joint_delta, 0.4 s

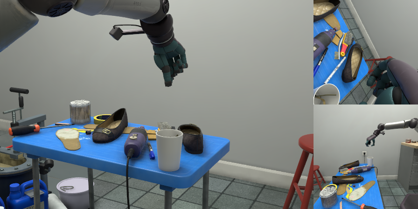R joints 34 59 82 86 -58 45 -23, 624 180 230, 24 -10 -97, 40 92 0, 17, tips 17 25 106, 17 70 108, 6 43 74, -10 40 66, -21 39 59. Torso joints 488. Camera 286 -804 424, 28 93 -23, 96 -29 1

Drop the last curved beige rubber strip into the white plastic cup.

done
